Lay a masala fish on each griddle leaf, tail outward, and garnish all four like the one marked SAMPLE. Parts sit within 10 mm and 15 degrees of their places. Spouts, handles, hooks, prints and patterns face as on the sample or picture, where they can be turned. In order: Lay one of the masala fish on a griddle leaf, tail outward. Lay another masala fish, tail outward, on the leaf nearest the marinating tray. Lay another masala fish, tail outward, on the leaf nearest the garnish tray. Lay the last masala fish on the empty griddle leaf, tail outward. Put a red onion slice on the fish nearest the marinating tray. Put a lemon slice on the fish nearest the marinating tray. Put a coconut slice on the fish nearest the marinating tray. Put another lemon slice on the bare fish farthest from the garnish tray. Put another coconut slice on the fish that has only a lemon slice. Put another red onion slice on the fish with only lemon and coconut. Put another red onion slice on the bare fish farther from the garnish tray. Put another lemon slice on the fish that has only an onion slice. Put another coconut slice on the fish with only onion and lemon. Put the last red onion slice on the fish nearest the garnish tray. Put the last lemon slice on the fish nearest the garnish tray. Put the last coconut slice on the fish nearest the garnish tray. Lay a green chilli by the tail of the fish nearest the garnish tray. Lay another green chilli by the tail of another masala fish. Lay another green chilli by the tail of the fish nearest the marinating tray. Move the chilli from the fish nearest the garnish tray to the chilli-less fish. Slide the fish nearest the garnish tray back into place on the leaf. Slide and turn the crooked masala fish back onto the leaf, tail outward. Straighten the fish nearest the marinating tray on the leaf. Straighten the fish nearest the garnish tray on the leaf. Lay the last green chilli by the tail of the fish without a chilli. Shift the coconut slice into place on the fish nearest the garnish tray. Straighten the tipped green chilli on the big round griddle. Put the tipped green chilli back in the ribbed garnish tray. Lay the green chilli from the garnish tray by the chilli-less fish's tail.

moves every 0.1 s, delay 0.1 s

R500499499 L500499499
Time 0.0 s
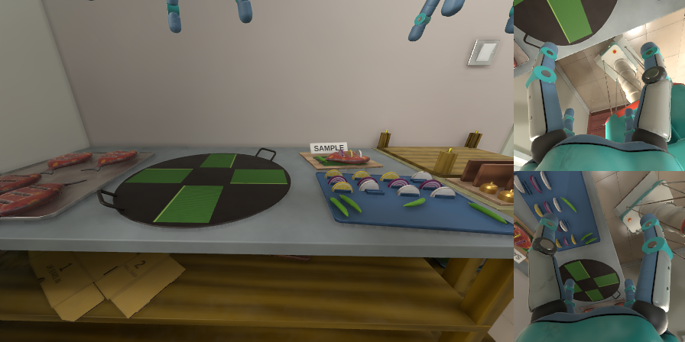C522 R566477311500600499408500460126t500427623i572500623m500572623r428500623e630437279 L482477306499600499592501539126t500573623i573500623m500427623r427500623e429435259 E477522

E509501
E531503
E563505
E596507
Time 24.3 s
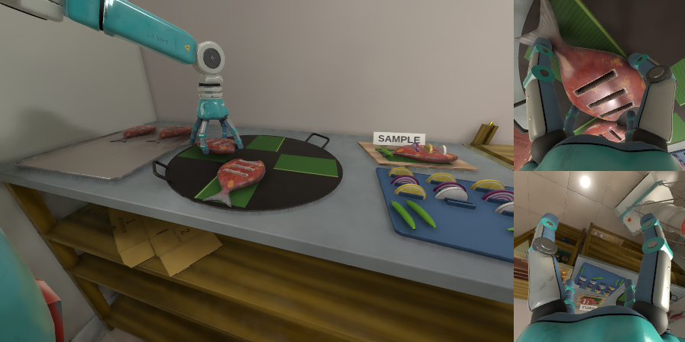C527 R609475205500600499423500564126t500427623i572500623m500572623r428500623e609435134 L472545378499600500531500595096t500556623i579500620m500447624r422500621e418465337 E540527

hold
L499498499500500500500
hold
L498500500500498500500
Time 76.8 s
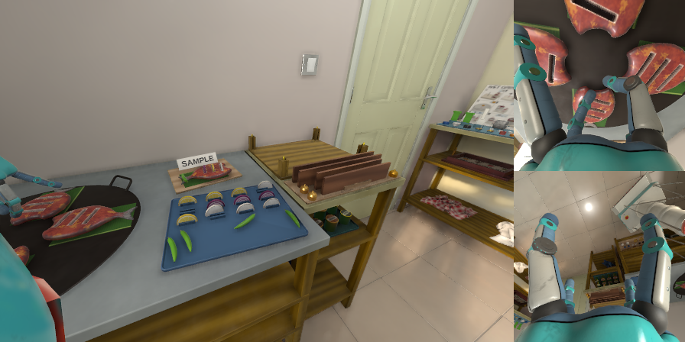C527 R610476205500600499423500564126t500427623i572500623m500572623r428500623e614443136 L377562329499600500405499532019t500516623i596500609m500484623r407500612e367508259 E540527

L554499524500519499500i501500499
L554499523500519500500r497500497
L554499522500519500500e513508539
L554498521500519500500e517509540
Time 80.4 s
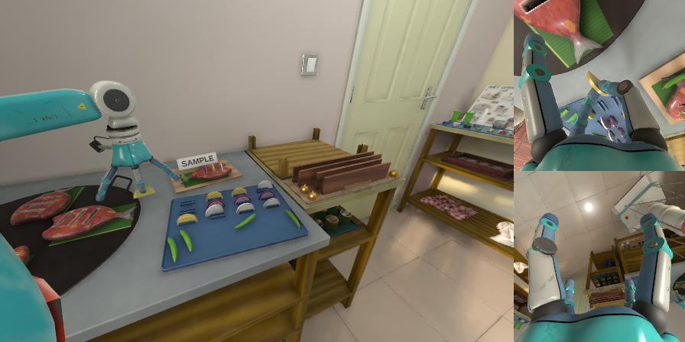C527 R610476205500600499423500564126t500427623i572500623m500572623r428500623e614443136 L426563348500600500441500581000t500507622i584500617m500494623r417500618e380513293 E540527

L446499479500480500500i495500502r504500502
L446499478500480501500i495500502
L447500478500480501500
L448500477500480500500r502500501
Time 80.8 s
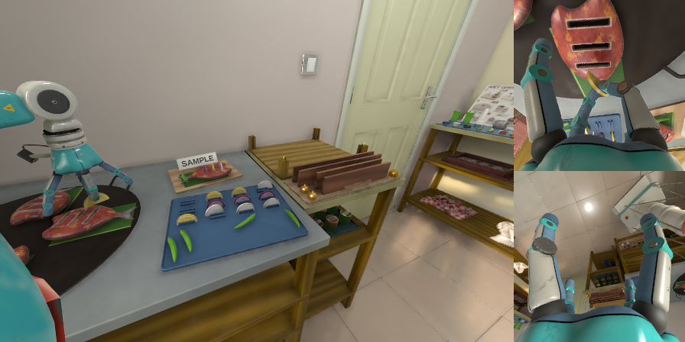C527 R610475205500600499423500564126t500427623i572500623m500572623r428500623e614443137 L402562339500600500419500559000t500507622i578500621m500494623r422500621e370510274 E540527

L448499476500480500500
L448499475500480500500
L448499474499480500500
L448499474499480500500
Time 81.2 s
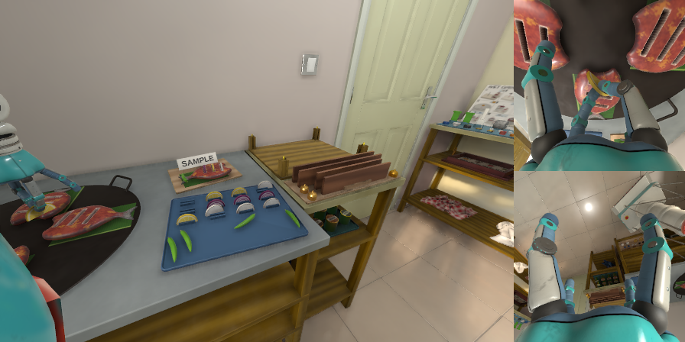C527 R610475205500600499423500564126t500427623i572500623m500572623r428500623e614443137 L379562329500600500405500531000t500507622i575500622m500494623r423500622e367507257 E540527

L449500474500480501500
L450500475500481501500e502499479
L457501478500483500500
L466504483500486500500
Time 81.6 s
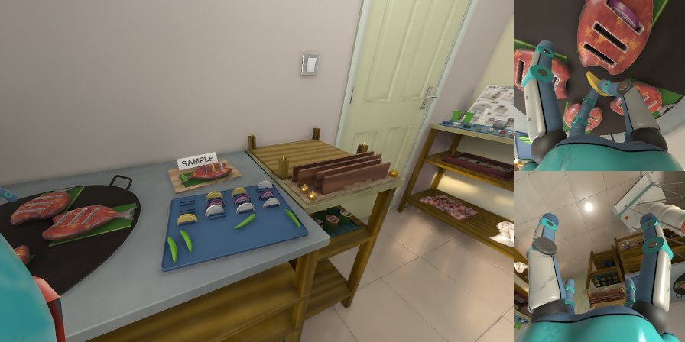C527 R610475205500600499423500564126t500427623i572500623m500572623r428500623e614443137 L356563317500600500400500501000t500507622i575500622m500494623r424500622e366505246 E540527

L478508489500490500500
L489509495500494500500
L496505498500497501500
hold
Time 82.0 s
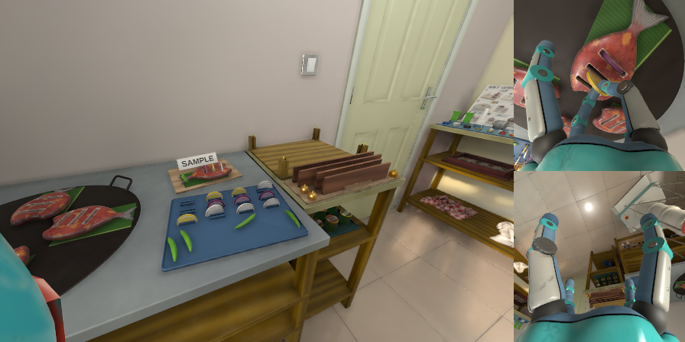C527 R610476205500600499423500564126t500427623i572500623m500572623r428500623e614443136 L345566312501600500401501484000t500507622i575500622m500494623r424500622e367506244 E540527

hold
hold
L501501501
L501503501
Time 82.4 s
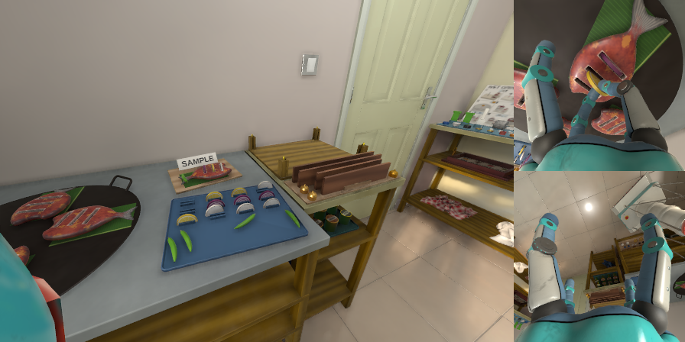C527 R610476205500600499423500564126t500427623i572500623m500572623r428500623e614443136 L345566312500600500401500483000t500507622i575500622m500494623r424500622e367506244 E540527

L500504500
L500505500
L500505500
L500504500
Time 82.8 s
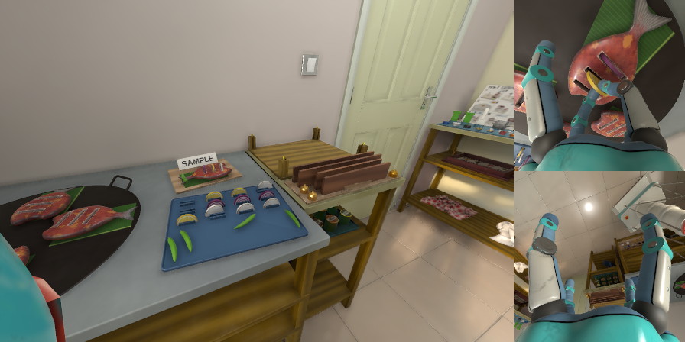C527 R610476205500600499423500564126t500427623i572500623m500572623r428500623e614443136 L345569312500600500401500484000t500507622i575500622m500494623r424500622e368507244 E540527

L500504500
L500505500
L500504499
L500502500
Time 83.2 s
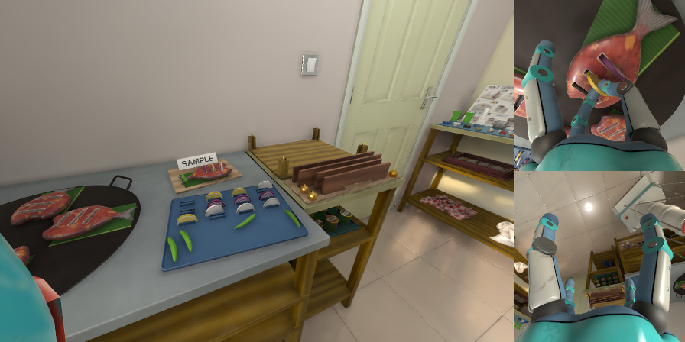C527 R610476205500600499423500564126t500427623i572500623m500572623r428500623e614443136 L345571312500600500401500484000t500507622i575500622m500494623r424500622e368508244 E540527

L500500500
L500499500500501500500
hold
hold
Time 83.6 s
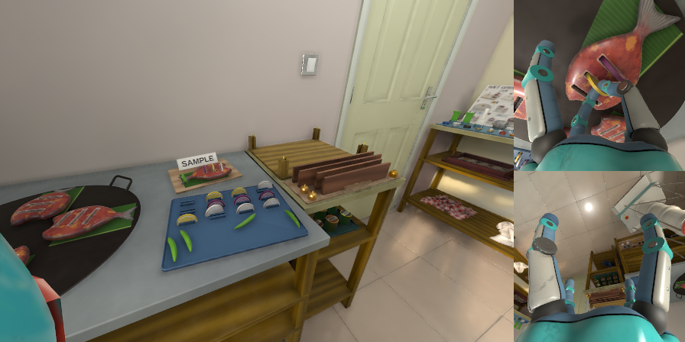C527 R610476205500600499423500564126t500427623i572500623m500572623r428500623e614443136 L345572312500600500401500484000t500507622i575500622m500494623r424500622e368508244 E540527

L500498500t500495497m500508495
Lt500499499m500502499
L500497500t500501500m500499500
L500496500t500502500m500498500
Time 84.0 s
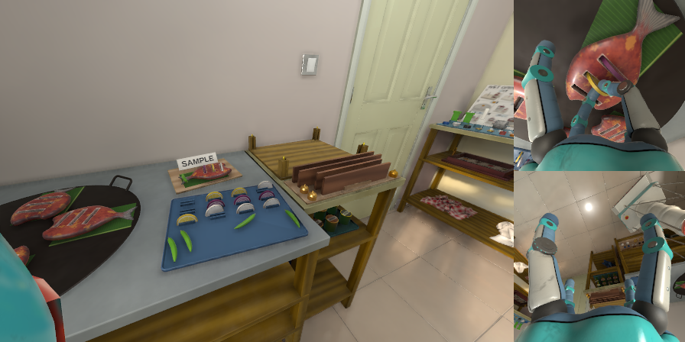C527 R610476205500600499423500564126t500427623i572500623m500572623r428500623e614443136 L345572312500600500401500484002t500508623i575500622m500493623r424500622e368508244 E540527

L500488500t500503500m500496500
L503480501t500505500i503500499m500494500r497500499
L516479508500504500500t500506500i512500494m500493500r489500494
L531483517500509500500i514500492r488500493
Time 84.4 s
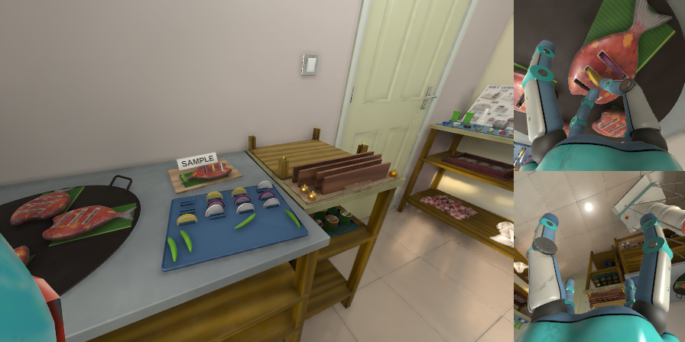C527 R610476205500600499423500564126t500427623i572500623m500572623r428500623e614443136 L346566313500600500401500485010t500512623i577500621m500489623r422500621e367505244 E540527

L544490524500513499500i513500492
L552496528500515499500i511500492r493500495
L555499529500516500500i508500494r493500495e503511527
L555499529500516500500r494500495
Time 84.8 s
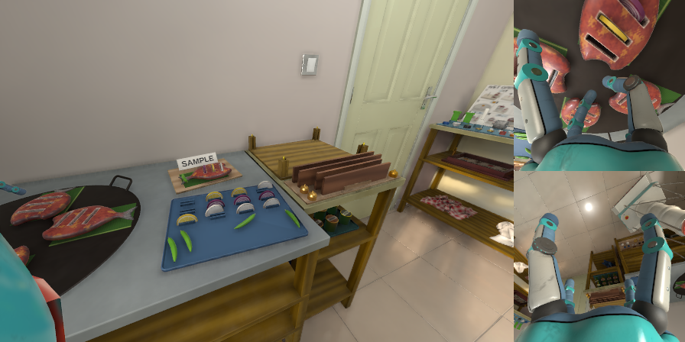C527 R610476205500600499423500564126t500427623i572500623m500572623r428500623e614443136 L364562322500600500400500503017t500515623i590500613m500485623r412500615e366506250 E540527

L555499529500516500500i503500497m500499500r495500496
L554499528500516500500r497500497
L555499526500516500500i501500499r497500497
L557499525500516500500r497500497
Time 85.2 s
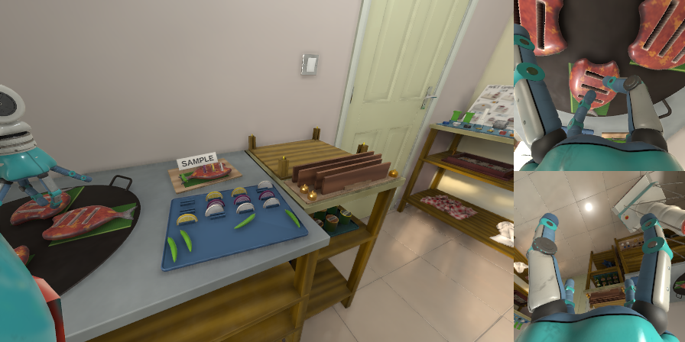C527 R610475205500600499423500564126t500427623i572500623m500572623r428500623e614443136 L388562334500600500404500527018t500515623i595500609m500484623r407500611e369510265 E540527

L558499522500516499500r498500498
L558498519500516499500r498500498
L559498516500516500500e524511539
L560499513500516500500r498500498
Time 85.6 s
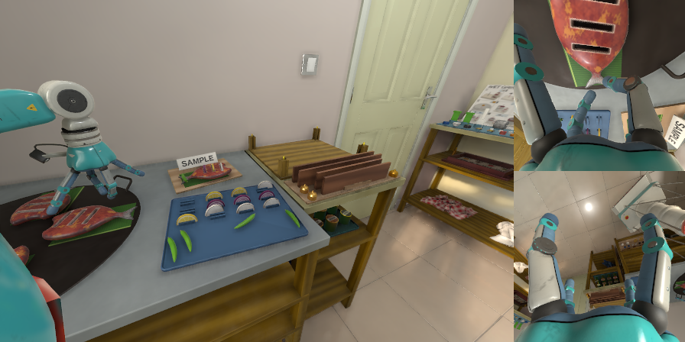C527 R610475205500600499423500564126t500427623i572500623m500572623r428500623e613443136 L414562344500600500413500550019t500515623i596500608m500484623r408500612e375513283 E540527

L561499510500516499500r498500498e527506538
L561499507500515499500r498500498e526499539
L561499503500515500500
L561499500500516500500
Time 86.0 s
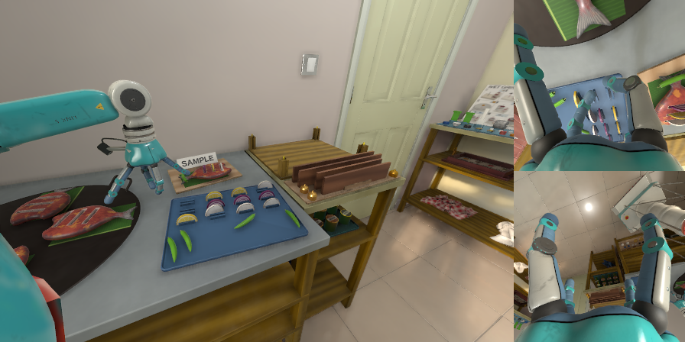C527 R610475205500600499423500564126t500427623i572500623m500572623r428500623e613443136 L441562349500600500428500570019t500515623i596500608m500484623r409500613e387515301 E540527

L562499498500516499500e538501532
L562498497500516499500
L561498497500516499500
L560500496500516499500
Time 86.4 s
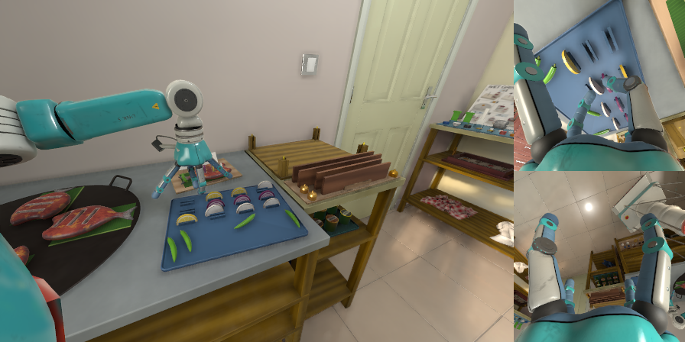C527 R610475205500600499423500564126t500427623i572500623m500572623r428500623e613443136 L468562348499600500447500585019t500515623i596500608m500484623r410500614e405516315 E540527

L552503497500514500500
L542506497500511500500
L526508498500507499500
L511509499500504499500
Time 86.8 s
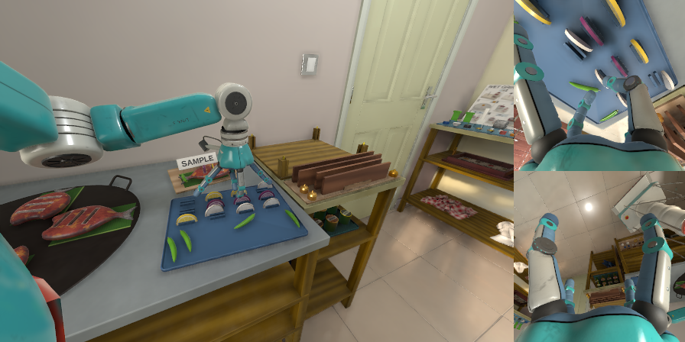C527 R610476205500600499423500564126t500427623i572500623m500572623r428500623e613443136 L492564347499600500467500594019t500515623i596500608m500484623r410500614e425519322 E540527

L502506499500502500500
hold
hold
hold
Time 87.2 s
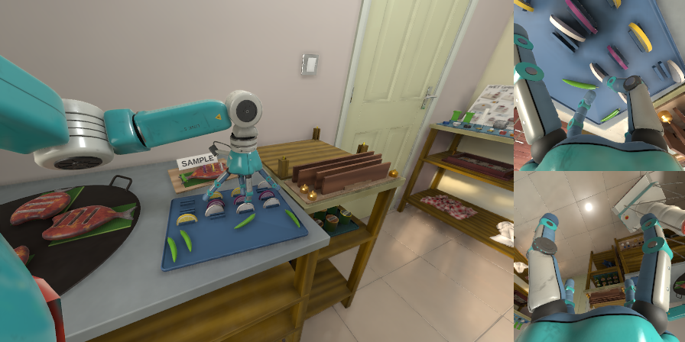C527 R610475205500600499423500564126t500427623i572500623m500572623r428500623e613443136 L495567347500600500471500596019t500515623i596500608m500484623r410500614e427520322 E540527

hold
hold
hold
L499499499
hold
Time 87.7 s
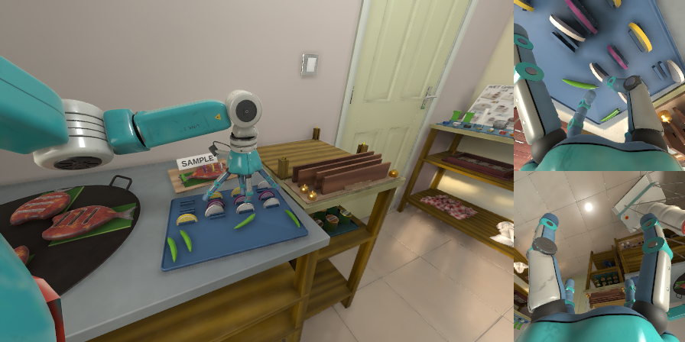C527 R610475205500600499423500564126t500427623i572500623m500572623r428500623e613443136 L495567347500600500470500596019t500515623i596500608m500484623r410500614e427520322 E540527

hold
hold
L500508501500501500500t500496500m500504500r494500495
L500516502
L500517500500501500500m500504500r494500495
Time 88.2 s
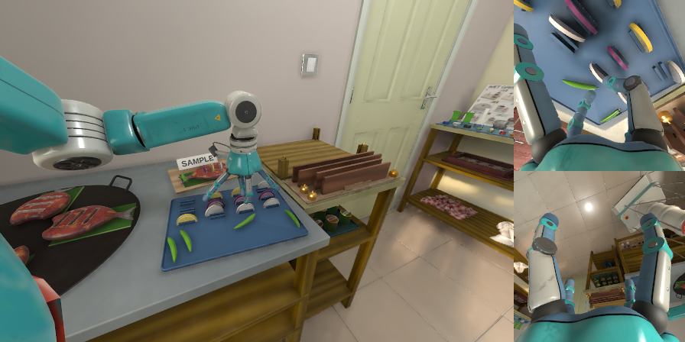C527 R610475205500600499423500564126t500427623i572500623m500572623r428500623e613443136 L495569347500600500471500596018t500515623i596500608m500484623r410500613e427521321 E540527

L500514499t500496500m500505500
L499508500m500505500
Lt500496500m500505500
Lt500496501m500505500
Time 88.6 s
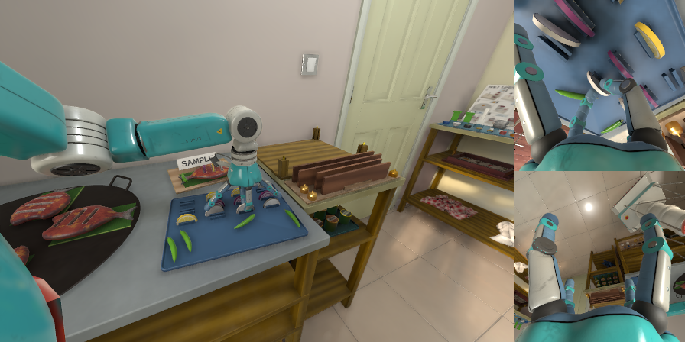C527 R610475205500600499423500564126t500427623i572500623m500572623r428500623e613443136 L495575347500600500472500596006t500509623i596500608m500490623r404500609e428522320 E540527

L500497499t500496501m500505500
L500490499t500499500m500502499
L498481500t500497497i499500501m500507496r501500501
L491474501500498500500t500493494i495500504m500512492r503500503
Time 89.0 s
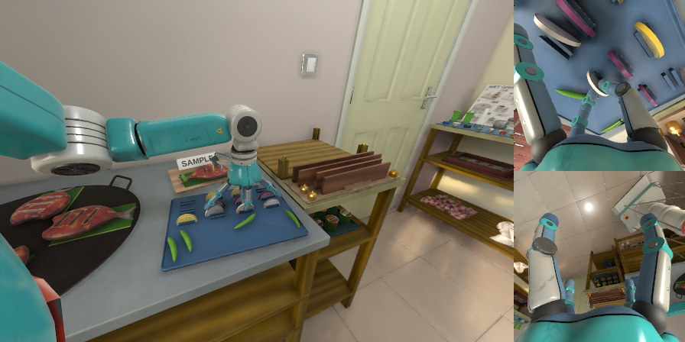C527 R610475205500600499423500564126t500427623i572500623m500572623r428500623e613443136 L495572347500600500472500596003t500508624i596500608m500492624r404500609e427521321 E540527

L481472500500495500500t500491494m500513492r506500505
L463479501500490500500i495500504r507500505e468494494
L447489502500485500500i495500504r506500505
L440496502500484500500i495500504r505500504
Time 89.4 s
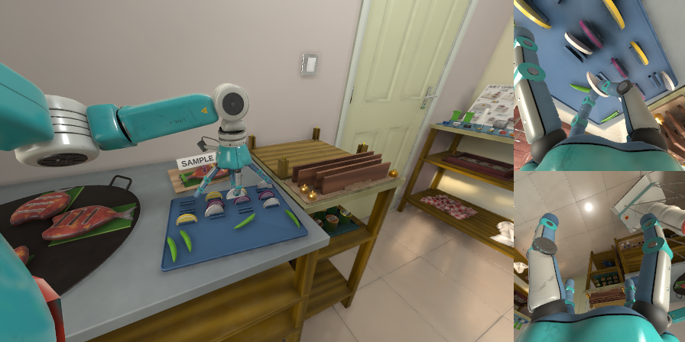C527 R610476205500600499423500564126t500427623i572500623m500572623r428500623e613443136 L483563348500600500461500592000t500507622i591500612m500494623r410500614e413518319 E540527

L438499502500484500500i494500504r506500504
L438499503500483500500i494500504r505500503
L438499502500483500500i494500504r503500502
L439499499500483500500i494500503r504500502e459487471
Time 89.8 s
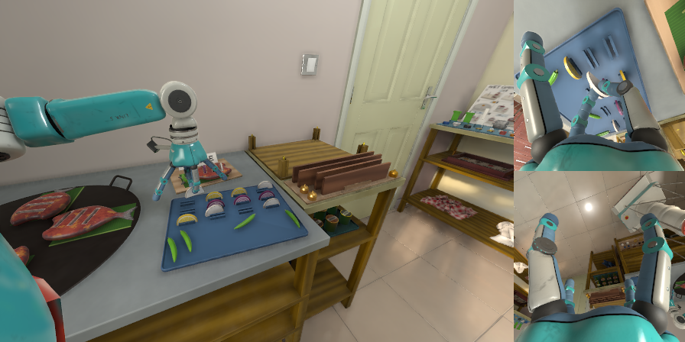C527 R610476205500600499423500564126t500427623i572500623m500572623r428500623e613443136 L459563349500600500441500581000t500507622i586500616m500494623r415500618e397514312 E540527

L439499497500483500500i494500503r504500502e463488468
L439499494500484500500e465486465
L439499490500484500500i495500502r503500502e468486463
L439499487500483501500r504500502e472489461
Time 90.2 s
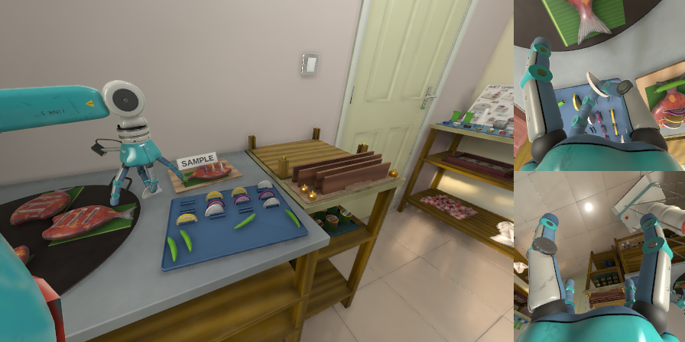C527 R610475205500600499423500564126t500427623i572500623m500572623r428500623e613443136 L432563348501600500422501563000t500507622i579500620m500494623r420500620e379507297 E540527

L440499484500483501500
L442500480500483500500r501500500
L443500477500483500500r501500500
L444499474500483501500
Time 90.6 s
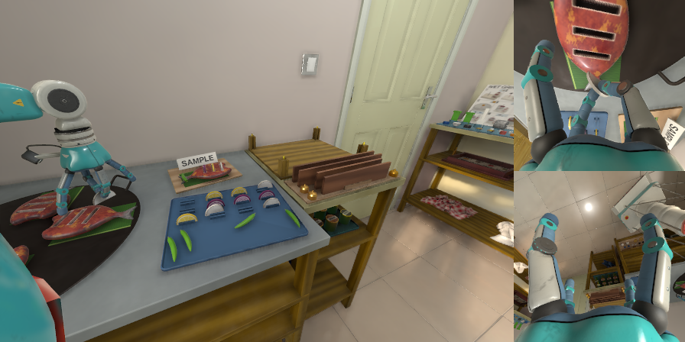C527 R610475205500600499423500564126t500427623i572500623m500572623r428500623e614443137 L402562340501600500407501538000t500507622i576500621m500494623r423500621e366501274 E540527

L445499472499484501500r502500501
L445500471500484500500
L446500470500483500500e497497459
L447499470500483500500e504508462
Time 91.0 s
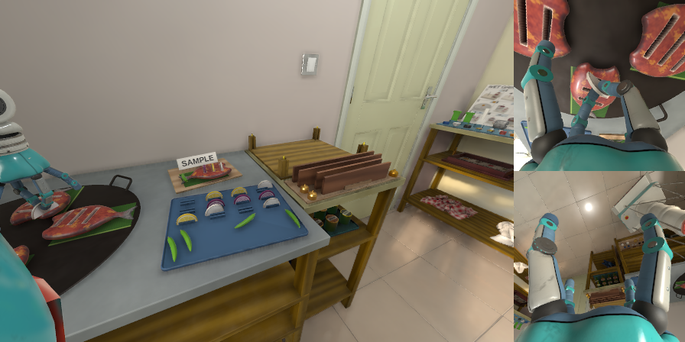C527 R610475205500600499423500564126t500427623i572500623m500572623r428500623e614443137 L377562328500600500401500513000t500507622i576500621m500494623r424500622e363499255 E540527

L449500471500484500500e510519467
L457503474499486501500e509515476
L467505480499489501500e504505485
L478506488500493500500e502502492
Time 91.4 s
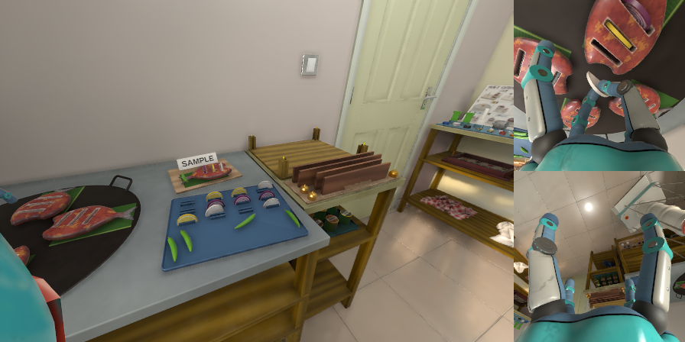C527 R610476205500600499423500564126t500427623i572500623m500572623r428500623e614443137 L358563317500600500400500492000t500507622i576500621m500494623r425500622e366504246 E540527

L489508494500495500500
L496505498
hold
hold
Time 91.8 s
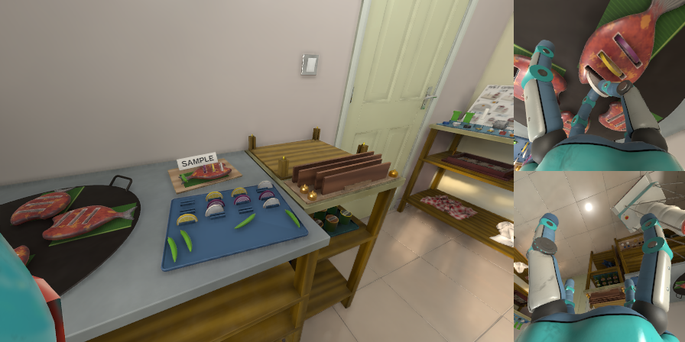C527 R610475205500600499423500564126t500427623i572500623m500572623r428500623e614443136 L352566313500600500401500484000t500507622i576500621m500494623r425500622e367505243 E540527

hold
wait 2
L501500501
hold
hold
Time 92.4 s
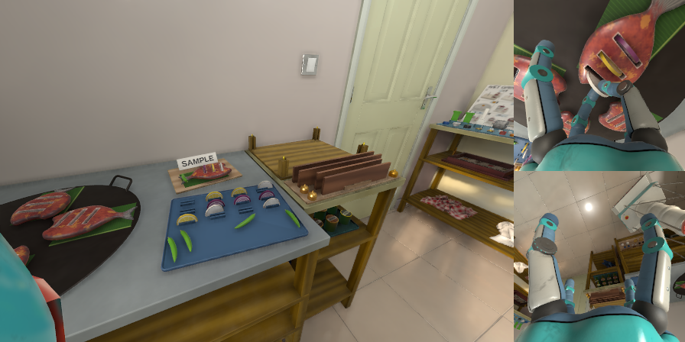C527 R610475205500600499423500564126t500427623i572500623m500572623r428500623e614443136 L352567314500600500401500484000t500507622i576500621m500494623r425500622e367505244 E540527

hold
hold
L500501499
L500504498
L500505499
